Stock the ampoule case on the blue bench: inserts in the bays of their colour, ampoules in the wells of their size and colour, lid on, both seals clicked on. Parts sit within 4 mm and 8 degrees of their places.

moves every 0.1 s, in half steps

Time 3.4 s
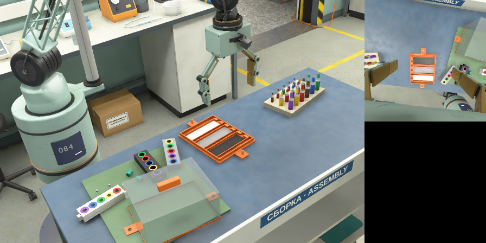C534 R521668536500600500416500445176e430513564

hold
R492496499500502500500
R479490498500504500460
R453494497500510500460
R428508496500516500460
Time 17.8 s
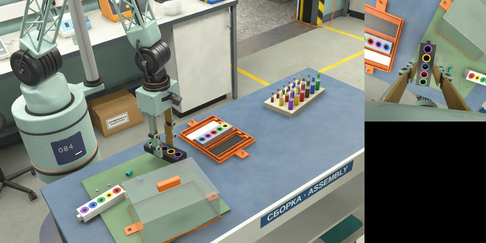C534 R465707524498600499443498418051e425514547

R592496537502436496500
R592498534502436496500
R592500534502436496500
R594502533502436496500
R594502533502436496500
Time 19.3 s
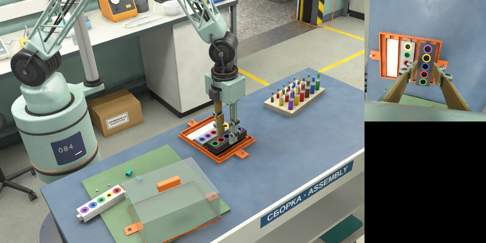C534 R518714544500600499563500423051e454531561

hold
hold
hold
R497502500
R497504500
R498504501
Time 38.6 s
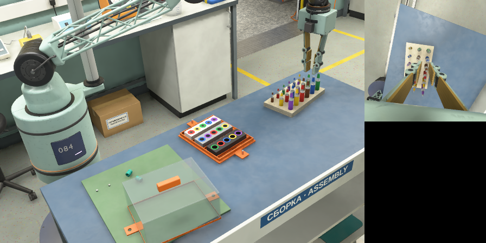C534 R613693621499600500569500428027e497593607

hold
hold
hold
B500506500
B500518500
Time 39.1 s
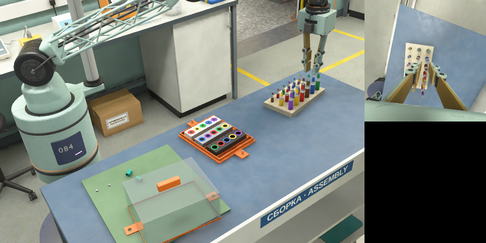C534 R613693621500600500569500428027e497592608

R503502500 B500530500
B500533500
B500524500
hold
hold
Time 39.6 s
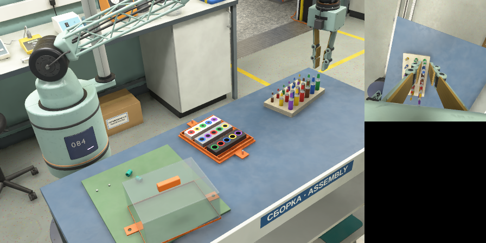C534 R624694628500600500569500428027e508593615

hold
hold
hold
hold
R500516500
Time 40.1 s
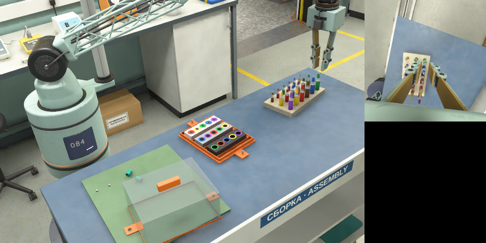C534 R624693628500600500569500428027e508592614

R498536501
R498562501
R497572500
R500564500
R500548500
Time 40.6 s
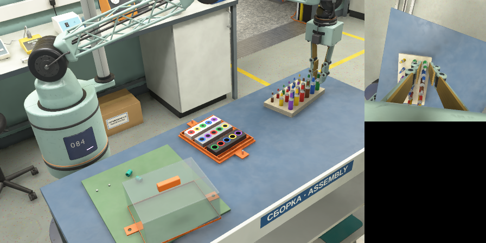C534 R623709628500600500569500428027e509597614

R500528500
R500516500
hold
R500500500
hold
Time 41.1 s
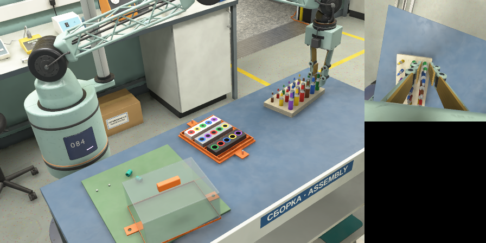C534 R623712628500600500569500428027e510599614

R500500500500500500488
hold
hold
hold
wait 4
R500480500
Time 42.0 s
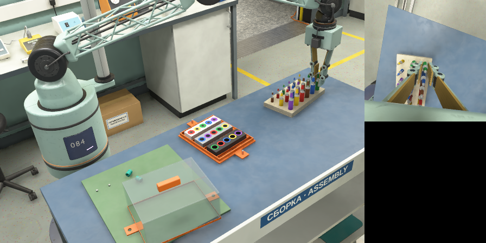C534 R623712628500600500569500428018e510599614

R500458500
R499426498
R499410498
R491398494
R483408487
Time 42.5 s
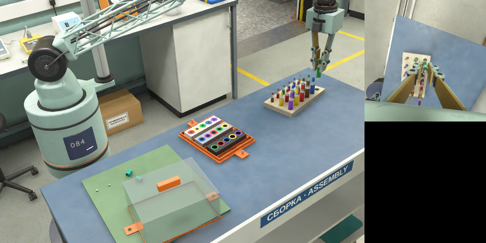C534 R623696627501600500569499428018e506589614

R463436470
R442462456
R426482443
R418492436501502502500
R413500430
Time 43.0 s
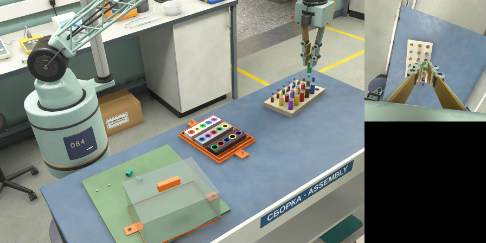C534 R607683615502600500569499427018e494563606

R412500431498502504500
R412500431498502504500
R412502431
R413502430499502506500
R415500431
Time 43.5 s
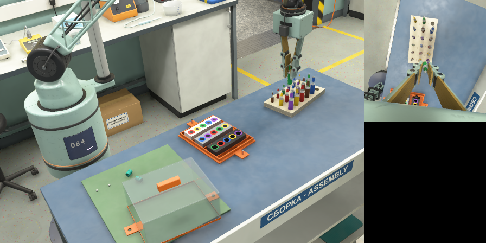C534 R586684598502600500568499426018e479542596

R415502431498502504500
R413502430498502504500
R413502430498502504500
R415502431
R415502431498502504500
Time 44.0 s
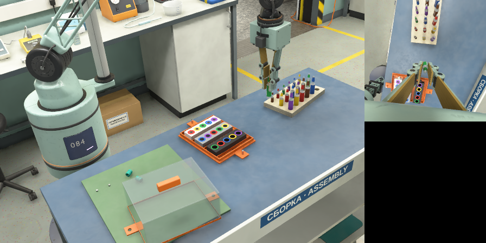C534 R560685577502600500566499425018e465528586

R412502431
R413500430498502504500
R413500430
R415502431499502506500
R415502431
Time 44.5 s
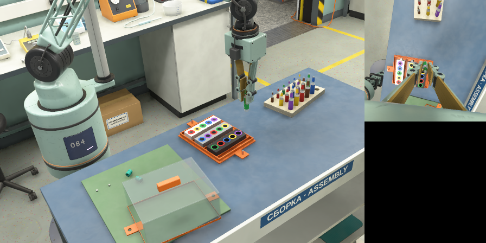C534 R536685558502600500565499424018e451519576

R413504430498502504500
R413502430
R416508430498502504500
R417514432498502504500
R432536445
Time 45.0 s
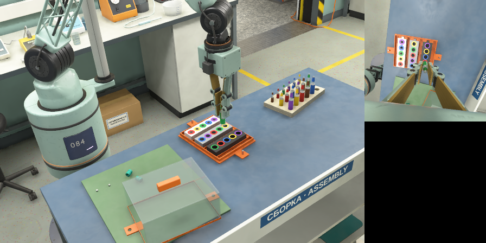C534 R513687540501600501564500423018e440513566

R455560463
R480572480
R496564491
R500542500
R501522502
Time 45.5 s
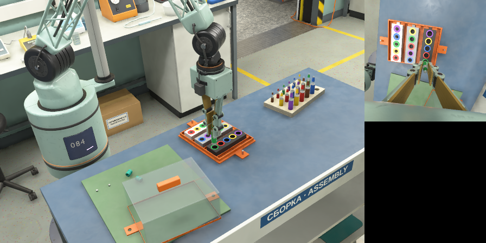C534 R506703535499600500564500423018e447519559

R500508500
hold
hold
hold
hold
hold
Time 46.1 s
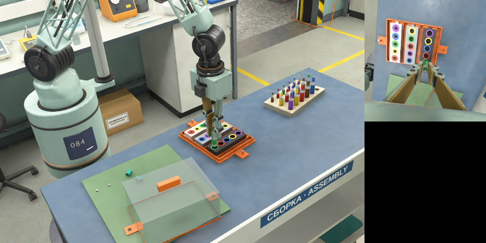C534 R506704535500600500564500423018e447520559

hold
R501506502
R500510503
R501512502
R500510500
R500510500
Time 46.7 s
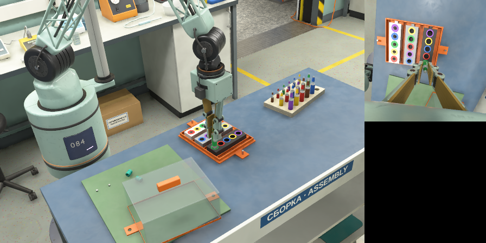C534 R506706535500600500564500423018e449521559

R500510500
R500510500
R500512500
R500512500
R500512500
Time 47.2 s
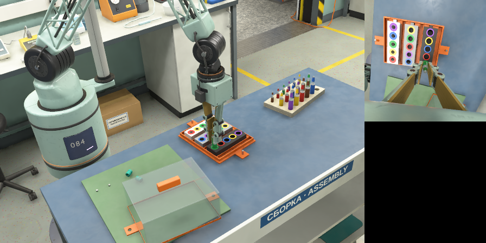C534 R506709535500600500564500423018e451523558

R500510500
R500510500
hold
hold
R500500500500502500510
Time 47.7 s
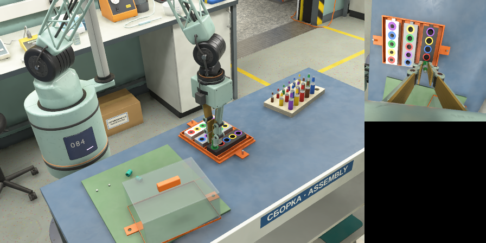C534 R506711535500600500564500423018e452524557

R500500500500502500508
hold
hold
hold
hold
R500498500
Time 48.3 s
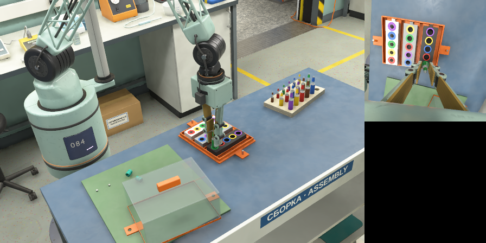C534 R506711535500600500563500422026e452524557

R500486500
R500466500
R508450507
R521444515
R544450532500498500500
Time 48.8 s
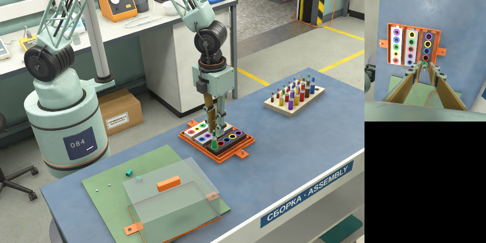C534 R508701536500600500563499422026e447519561

R566462553
R586474566501498502500
R591484570501498502500
R591490570502498499500
R589494571
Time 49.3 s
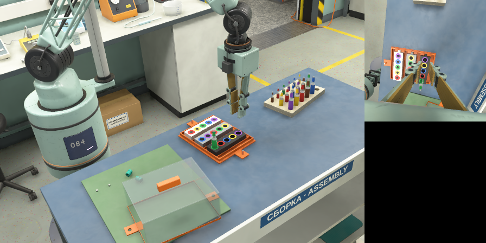C534 R530694553499600499564500423026e454521572

R589496571502498496500
R589498571
R591496570502496499500
R591494570
R592496571502498496500
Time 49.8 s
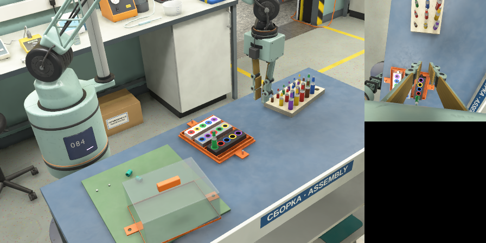C534 R556692574498600499566501425026e467530583

R589496571
R589496571502498496500
R591498570
R591498570502498496500
R591496570502498496500
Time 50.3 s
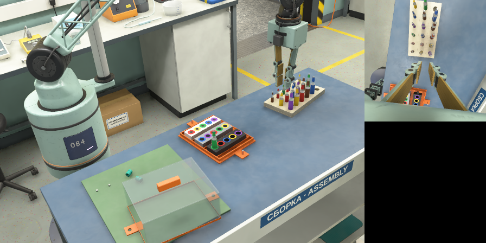C534 R580690593498600499567501426026e479543594

R591496570502496496500
R591498570
R591500570
R591502570501498494500
R587508567
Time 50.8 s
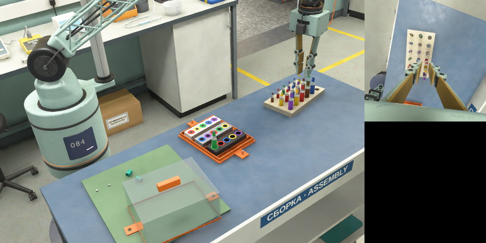C534 R602689610498600499568501427026e493562604

R583512565502498496500
R566522549
R541532529
R518528511
R507520502
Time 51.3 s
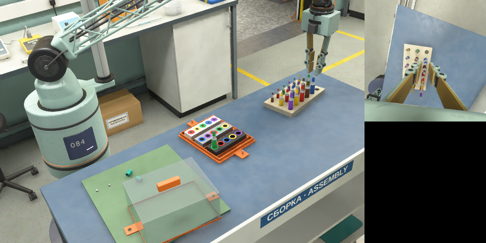C534 R616694621498600499569501428026e503581610

R502510499
hold
hold
hold
hold
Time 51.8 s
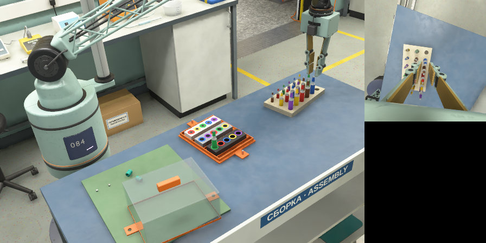C534 R616696621500600500569500428026e503580610

R500516500
R501532502
R503554500
R500564500
R500560500
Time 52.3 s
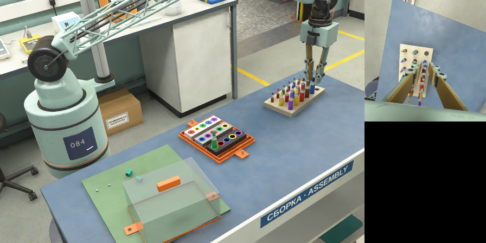C534 R616708621499600500569501428026e505585610

R500542500
R500522500
R500512500
R500506500
hold
hold
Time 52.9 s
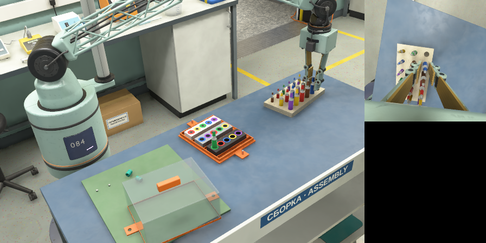C534 R616712621500600500569500428026e506587610

R500500500500500500488
hold
hold
hold
hold
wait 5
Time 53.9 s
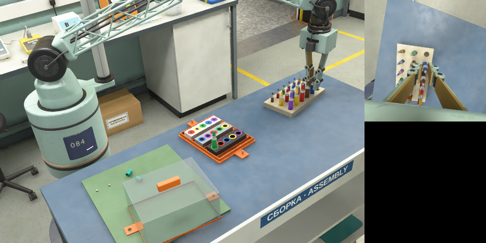C534 R616713621500600500569500428018e506587610

R500480500
R500458500
R500426500
R500408500
R494398495
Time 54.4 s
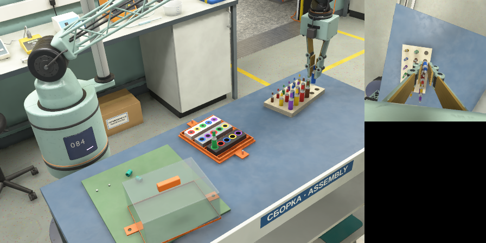C534 R616696621501600500569500428018e503581610

R482408486
R458434466
R435460449
R419484438501502502500
R414496434500504503500
